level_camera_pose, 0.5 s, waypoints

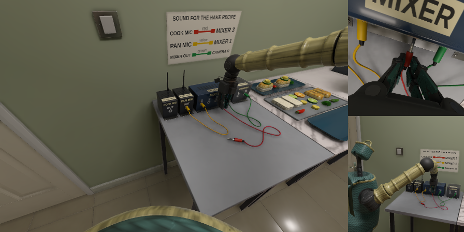R 286 443 626, 1 100 -1, 94 0 35, 14. Camera 504, 0 65 76, 100 0 0
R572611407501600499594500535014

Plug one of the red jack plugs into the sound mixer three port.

R569611412501600499594500535000
